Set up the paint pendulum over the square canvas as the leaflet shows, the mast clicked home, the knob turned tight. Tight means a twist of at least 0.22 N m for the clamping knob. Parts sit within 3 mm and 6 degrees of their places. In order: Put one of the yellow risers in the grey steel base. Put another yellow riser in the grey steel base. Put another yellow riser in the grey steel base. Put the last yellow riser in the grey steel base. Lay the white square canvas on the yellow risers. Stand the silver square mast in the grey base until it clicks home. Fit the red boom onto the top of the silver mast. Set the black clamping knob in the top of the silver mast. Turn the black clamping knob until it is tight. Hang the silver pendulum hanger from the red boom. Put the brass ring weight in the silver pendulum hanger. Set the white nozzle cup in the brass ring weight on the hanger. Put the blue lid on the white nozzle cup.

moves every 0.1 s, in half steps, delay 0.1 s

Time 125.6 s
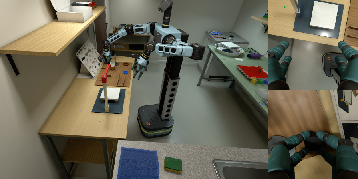C537 R431708666500600500409500542010t519487629i519513629m481513630r481487629e496624696 L511648503458591495488500599099t519558631i519443631m481442631r481558631e611600495

R502370502t499522489i500466477m500466477r500535477
R504360502
R504362502
R504382502
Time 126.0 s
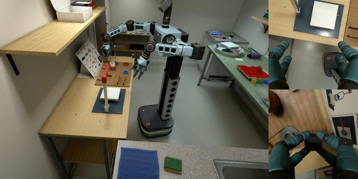C537 R431687666499600500409499542010t519488629i519513629m481513629r481488629e497615701 L511648503458591495488500599099t519558631i519443631m481442631r481558631e611600495

R502410502e500462502
R502444500e500470496
R502470500e498484494
hold
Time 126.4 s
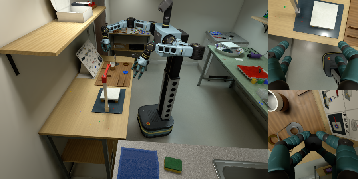C537 R431676666500600500409500542010t519488629i519513629m481513629r481488629e498609702 L511648503458591495488500599099t519558631i519443631m481442631r481558631e611601495

hold
hold
hold
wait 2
B502505504
